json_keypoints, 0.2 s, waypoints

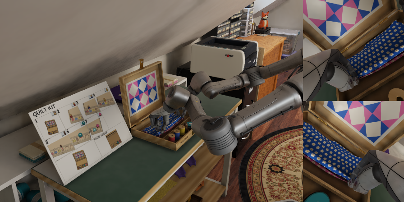R 683 88 37, -7 0 -100, 100 -1 -7, 0, tips 17 42 133, 18 58 135, 7 47 73, -11 45 65. L 682 295 37, -6 0 -100, -100 0 6, 0, tips 18 -45 133, 19 -61 134, 7 -48 71, -11 -45 64. Base. Camera 25 1358 738, 51 -76 -40, -83 -55 0
{"right": {"points": [690.7, 87.9, 156.7, 672.7, 88.0, 37.6, 692.7, 87.8, 36.3], "thumb": [17.2, 42.2, 133.3], "index": [17.8, 58.2, 135.2], "middle": [6.8, 46.7, 73.5], "ring": [-10.6, 45.0, 64.9]}, "left": {"points": [689.5, 294.7, 157.2, 672.0, 295.1, 38.1, 692.0, 295.0, 36.8], "thumb": [17.8, -45.3, 133.1], "index": [19.2, -61.4, 134.5], "middle": [7.3, -47.7, 71.0], "ring": [-10.9, -45.4, 64.1]}, "base": [0.0, 0.0, 0.000]}

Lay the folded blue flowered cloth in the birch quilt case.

{"right": {"points": [691.1, 87.9, 156.9, 666.2, 87.6, 38.0, 703.7, 87.2, 36.1], "thumb": [15.1, 27.1, 134.0], "index": [16.1, 73.9, 135.3], "middle": [6.8, 48.0, 78.8], "ring": [-10.6, 44.1, 70.4]}, "left": {"points": [690.7, 295.3, 157.2, 665.6, 295.7, 38.3, 703.1, 295.5, 36.3], "thumb": [14.6, -26.6, 133.8], "index": [16.0, -73.9, 135.3], "middle": [6.3, -47.7, 76.2], "ring": [-10.9, -43.9, 69.3]}, "base": [-0.1, -0.1, 0.000]}
